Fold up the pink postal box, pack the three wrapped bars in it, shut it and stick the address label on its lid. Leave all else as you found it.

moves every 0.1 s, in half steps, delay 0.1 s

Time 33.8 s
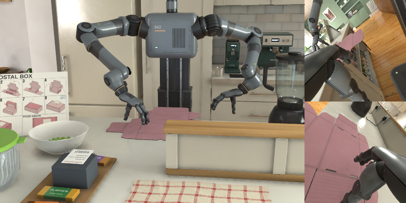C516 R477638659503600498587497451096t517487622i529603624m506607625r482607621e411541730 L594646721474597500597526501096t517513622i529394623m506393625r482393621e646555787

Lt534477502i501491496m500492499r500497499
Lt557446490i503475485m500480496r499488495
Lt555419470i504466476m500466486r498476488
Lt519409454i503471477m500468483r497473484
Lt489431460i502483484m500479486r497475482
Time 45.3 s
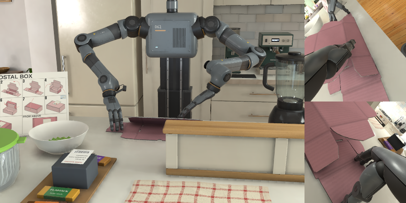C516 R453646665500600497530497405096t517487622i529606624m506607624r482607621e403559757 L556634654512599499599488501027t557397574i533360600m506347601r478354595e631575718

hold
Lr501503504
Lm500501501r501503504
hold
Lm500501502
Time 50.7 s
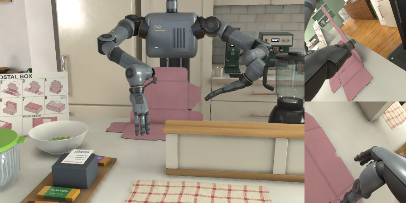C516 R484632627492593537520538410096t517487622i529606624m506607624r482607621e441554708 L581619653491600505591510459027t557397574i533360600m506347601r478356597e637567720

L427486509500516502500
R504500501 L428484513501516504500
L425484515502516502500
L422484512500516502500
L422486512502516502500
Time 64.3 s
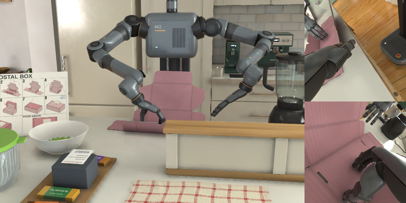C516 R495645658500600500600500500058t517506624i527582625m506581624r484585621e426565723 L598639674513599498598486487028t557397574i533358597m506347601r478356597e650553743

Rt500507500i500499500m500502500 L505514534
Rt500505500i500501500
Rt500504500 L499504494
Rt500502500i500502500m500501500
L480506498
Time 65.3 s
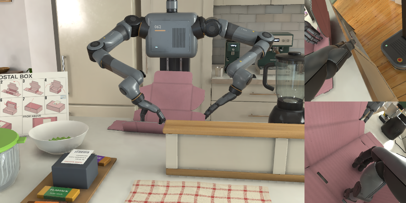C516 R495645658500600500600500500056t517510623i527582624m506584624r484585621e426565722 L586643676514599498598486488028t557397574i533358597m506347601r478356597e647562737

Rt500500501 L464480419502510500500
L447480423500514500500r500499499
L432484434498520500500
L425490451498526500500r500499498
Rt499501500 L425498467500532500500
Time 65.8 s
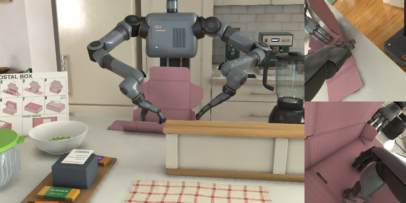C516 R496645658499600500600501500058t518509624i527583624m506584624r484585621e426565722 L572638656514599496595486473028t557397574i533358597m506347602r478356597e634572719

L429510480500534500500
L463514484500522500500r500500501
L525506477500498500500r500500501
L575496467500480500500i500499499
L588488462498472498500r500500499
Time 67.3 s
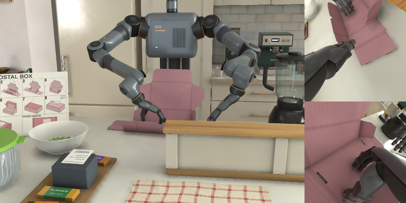C516 R496645658500600500600500499058t518509624i527583624m506584624r484585621e426565722 L582632620528596498596472493028t557397574i533357596m506347601r478355596e614568697

L492526453499500504500
L490526453
L492522461
L496512479
L499506494
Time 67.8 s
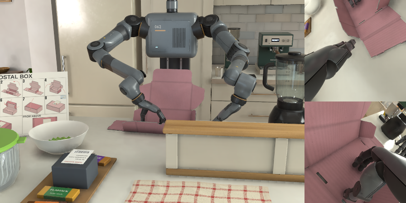C516 R496645658500600500600500499058t518509624i527584624m506584624r484585621e426565722 L580638609526597498596474493028t557397574i533357596m506347601r478355596e600566689

hold
hold
L499502496
L495504497
R496520501500500500500 L464512506
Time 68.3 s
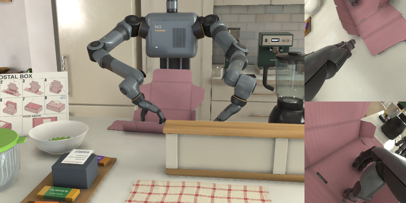C516 R496645658500600500600500499058t518509624i527583624m506584624r484585621e426565722 L580638609526596498596474493028t557397574i533357596m506347601r478355596e600566689

R496520501500500502500 L433522516
R496520501 L448514524
L483502529500498502500e546512524
L507496534
L513494536502496500500
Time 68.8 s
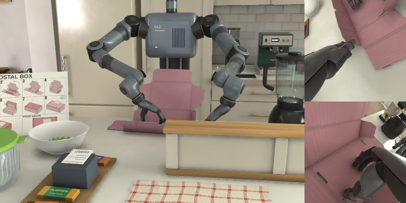C516 R496645658499600499600501499058t518510624i527584624m506584624r484585621e426565722 L570640616526597498596474494028t557397574i533357596m506347601r478355596e607570695

L512492548501496504500
L513492562500496508500
L504496575501494513500
L489502578502494517500
L469502567503498515500
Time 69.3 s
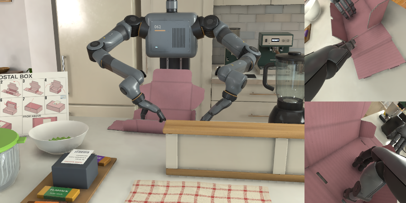C516 R496645658499600499600501499058t518509624i527583624m506584624r484585621e426565722 L572638633519598499598481499028t557397574i533358597m506347601r478355596e625573710

L450498553i500499499
L434502533502504502500
L433512514502506500500
L488516497501504504500
L560518488500498508500r500500499
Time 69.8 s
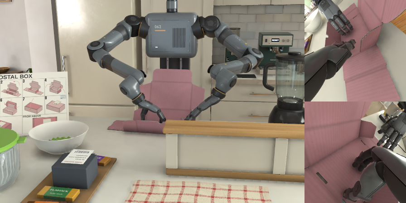C516 R496645658499600499600501499058t518509624i527584624m506584624r484585621e426565722 L558639644513599499599487497028t557397574i533357596m506347601r478355597e625577713

L595518488500492508500r500499498
L598516491501486506500
L582510499502478502500r500498498
L564502506502472498500r500499498e539478537
L555498510503468497500r500498498
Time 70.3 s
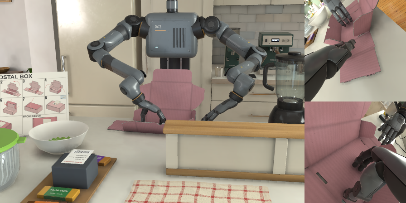C516 R496645658499600499600501499058t518509624i527583624m506584624r484585621e426565722 L581642643508600501599492511028t557397574i533357596m506347601r478356598e635573722

L553498509501466494500r500499498
L552502507501466494500r500500499
L552504505503468497500r500501501
L557516492503474497500
L558528478501482496500
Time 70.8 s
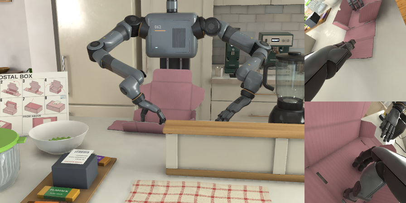C516 R496645658499600499600501499058t518509624i527584624m506584624r484585621e426565722 L596642646511599505591488541029t557397574i533357596m506347601r478356597e642568731

L539524480500490498500
hold
hold
L499502496
L499502496
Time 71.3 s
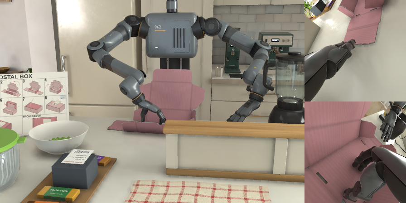C516 R496645658499600499600501499058t518509624i527583624m506584624r484585621e426565722 L603645644512599506588487546029t557397574i533357596m506347601r478356597e641569731

hold
hold
L499504496
L497504493
hold
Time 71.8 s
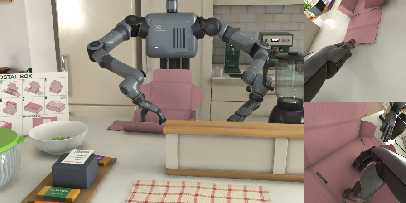C516 R496645658499600499600501499058t518509624i527583624m506584624r484585621e426565722 L603645643512599506588487546028t557397574i533357596m506347601r478356597e641569730

hold
hold
R505476497502488492500
R515434495504476482500
R521408498503474478500t500499500m500501501e497478493
R519414516503478478500e490478500
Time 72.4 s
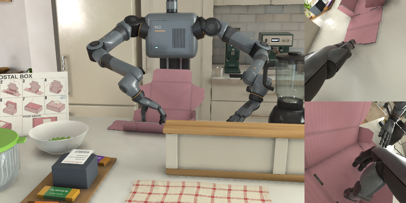C516 R498636657508600501599492510058t517510624i527584624m506584624r484585621e426563721 L603646642512599507588486546028t557397574i533357596m506347601r478356597e641569730

R514430540502484480500m500501500e476486515
R508450557504490482500e467494530
R504460564506492483500e463496537
R503462564506492483500
R504462564505492485500
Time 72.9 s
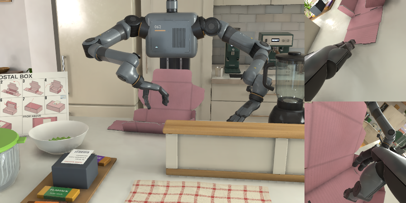C516 R502619670525597506594474522059t517509624i527584624m506585624r484585621e417560729 L603646643512599506588486546029t557397574i533357596m506347601r478356597e641569730

R506462565505492485500
R507462563505492485500
R506466565503492484500e476492534
R508482565503494486500e478494534
R510502566504496491500e480500537
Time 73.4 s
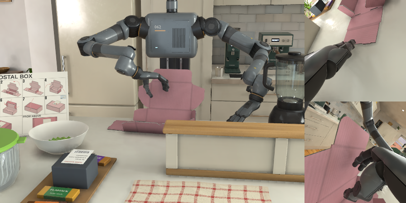C516 R504609688538592511588461527059t517509624i527584624m506585624r484585621e410559739 L603646643512599506588486546028t557397574i533357596m506347601r478356597e641569730

R514522567
R517536565
R516542559
R513542552
R509540543
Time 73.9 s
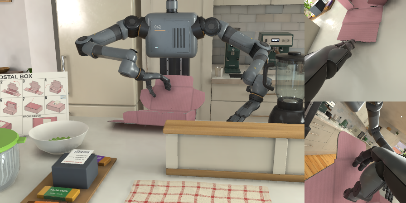C516 R508618707540591513586458528059t517509624i527584624m506585624r484585621e407561748 L603646643512599506588486546028t557397574i533357596m506347601r478356597e641569730

R507536532
R504522519
hold
hold
R500500500
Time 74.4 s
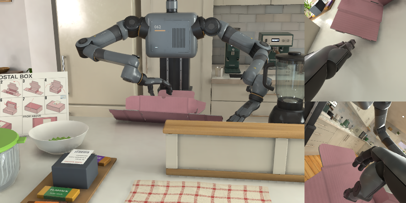C516 R509623711540591513586458528059t517509624i527584624m506585624r484585621e407563750 L603646643512599506588486546029t557397574i533357596m506347601r478356597e641569730

hold
hold
hold
hold
hold
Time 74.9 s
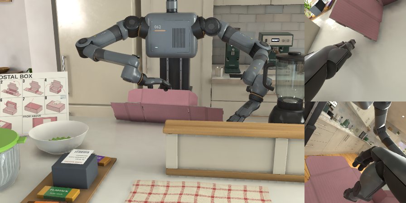C516 R509623711540591513586458528059t517509624i527584624m506585624r484585621e407563750 L603646643512599506588486546029t557397574i533357596m506347601r478356597e641569730

hold
hold
hold
hold
hold
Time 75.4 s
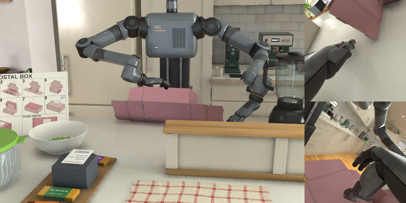C516 R509623711540591513586458528059t517509624i527584624m506585624r484585621e407563750 L603646643512599506588486546029t557397574i533357596m506347601r478356597e641569730

hold
hold
hold
hold
L472504504500504500500
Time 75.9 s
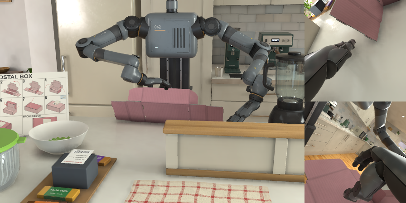C516 R509623711540591513586458528059t517509624i527584624m506585624r484585621e407563750 L603646643512599506588486546029t557397574i533357596m506347601r478356597e641569730

L445510509500506500500
L440510514500508502500
R499500494500500502500 L447506517497508503500
R500500455495508513500e509488469 L461500520497508503500
R500500414493514525500e516480444 L475498523499506504500
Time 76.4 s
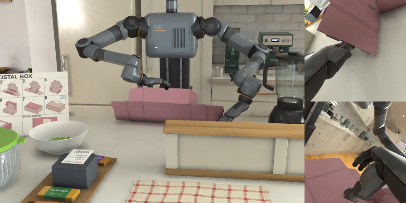C516 R509623707537592511589462526059t517509624i527584624m506585624r484585621e407562747 L589647646511599504591488540028t557397574i533357596m506347601r478356597e639572730

R500502398494516529500e524484436 L488498516
R499506400494516527500e527488442 L497500503
R494514415493516523500e524492454
R488522434496514520500e522498466
R486526444497512516500e520502472
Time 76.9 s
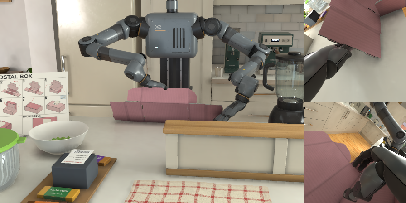C516 R507627682514599503598485514059t517509624i527584624m506585624r484585621e414560732 L588647648510599504591489539028t557397574i533357596m506347601r478356597e640572731

R487530446497512514500e520500474
R488532450497512512500e521508478 Lt501500499
R488530452498510510500e520510482
R489532457498508508500e520510482
R488532459499508506500 Lt500499500
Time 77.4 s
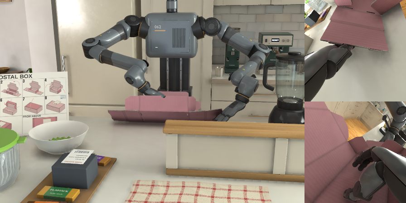C516 R503635669504600501600496505059t517509624i527584624m506585624r484585621e420562726 L588647648510599504591489539028t558397574i533357596m506347601r478356597e640572731

R488534461499508504500
R490532461499508504500
R491534465500506502500 Lt497499500
R490532471498504502500r500501500 Lt494498501i500501501
R488528481 Lt498499501
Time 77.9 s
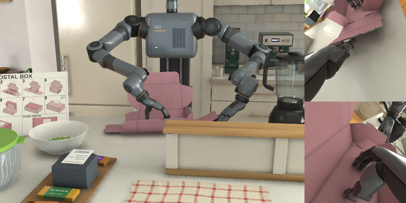C516 R500644659501600500600499499059t517509624i527584624m506585624r484585621e426566722 L588647648510599504591489539028t559397574i533357596m506347601r478356597e640572731

R488524491500502500500 Lt496499500
R488522497
Rt497498500 Lt501500500
Rt496497500 Li500499499
Rt496496500
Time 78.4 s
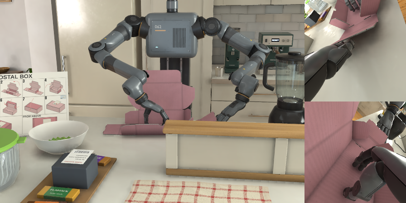C516 R500645657500600500600500498057t519511623i527584624m506585624r484585621e428566722 L588647649509599504591490539028t558397574i533358597m506347601r478356597e640572731

Rt495496500
hold
Rt494495500i500500501 L497500495
Rm500499501
Rt493494500
Ri500501500
Rt495495500
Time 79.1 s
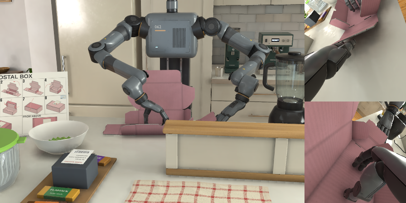C516 R500645658500600500600500498059t516509624i527584625m506585625r484585621e427566722 L588647649509599504591490539028t558397574i533357596m506347601r478356597e640572731

hold
R492520498500498500500 L496506507497504505500
R492520498500498502500 L498514530495508515500
L500520547493510523500
R492520498502500502500 L499522553493512525500
Rt500499500i500499500 L494520548493514525500
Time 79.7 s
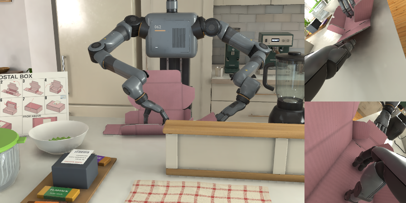C516 R499645657500600499600500498062t513506624i527586625m506585625r484585621e428566722 L587650657497600499594503534028t558397574i533357596m506347601r478356597e643573741

L488520538493516525500
Rt502501500 L475516523495522523500
Rt503502500 L460508504496528520500
L452498486497528514500
Rt504503500i500498500m500500501 L446484474500524508500
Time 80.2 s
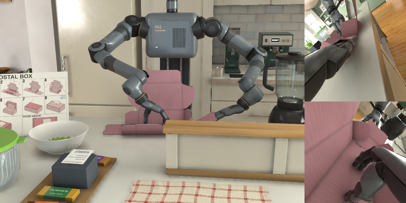C516 R500645657500600500600500499063t513505623i527586625m506585624r484585621e428566722 L580653664475597496596526513028t558397574i533357596m506348602r478356597e638580742

Rt504504500 L443472478502518502500
Rt505504500 L443466488
Rt504505501 L439472497m500498497e498494483
L436480501
Rt503505501 L464488494500504500500m500496495
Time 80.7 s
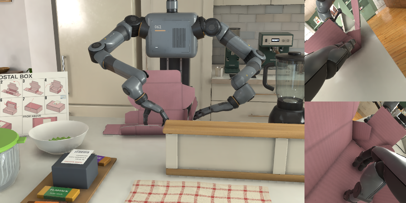C516 R499645657500600499600500499062t516506623i527585624m506585624r484585621e428566722 L564646661473596499596527503027t558397574i533357596m506350604r478356597e636580734

Ri500498501 L513490486500512500500m500496495
Rt504505500 L538478477500518500500
Rt504505500i500497501 L528456473500520500500m500497497
Rt503505500 L511456476500518500500
R495520503i500497500 L503478486
